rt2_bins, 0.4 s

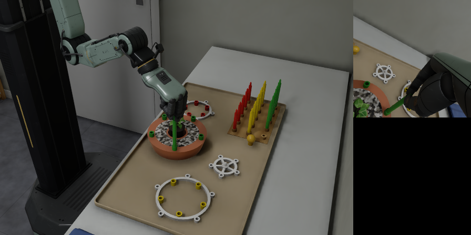R 589 -103 194, 7 0 -100, 98 -19 7, 0, tips 20 46 148, 23 66 150, 8 54 76, -14 51 67. Base. Camera 1055 -924 907, -39 70 -60, 87 49 0

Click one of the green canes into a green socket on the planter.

0 129 128 143 128 128 128 255 127 122 130 126 134 130 128 128 132 128 128 131 128 128 128
